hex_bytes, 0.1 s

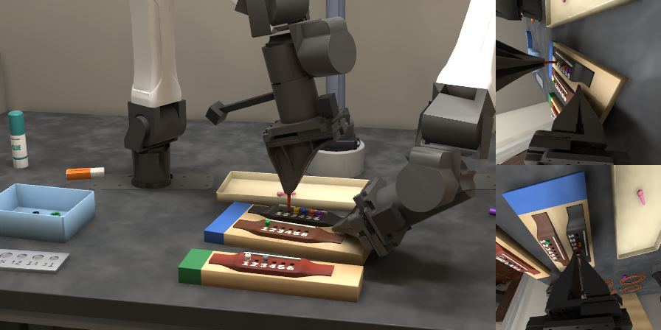R 52 409 1069, 25 96 -10, 36 0 93, 6. L 120 451 1022, -77 55 31, 52 83 -20, 0. Camera 477, 0 34 94, 100 1 0

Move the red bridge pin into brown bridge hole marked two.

80A7D97E380380C7F1F49800800800800800800FFF
